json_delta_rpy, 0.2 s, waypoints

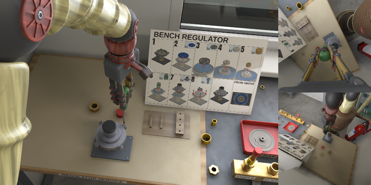R 483 -102 256, 1 0 -100, -85 53 -1, 30. Camera -37 -179 950, 61 4 -79, 7 -100 1

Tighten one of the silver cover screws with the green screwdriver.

{"arm": {"position": {"x": -1.9, "y": -0.1, "z": -0.5}, "rotation": {"roll": 0.0, "pitch": 0.3, "yaw": -31.5}, "grip": 0.16}}
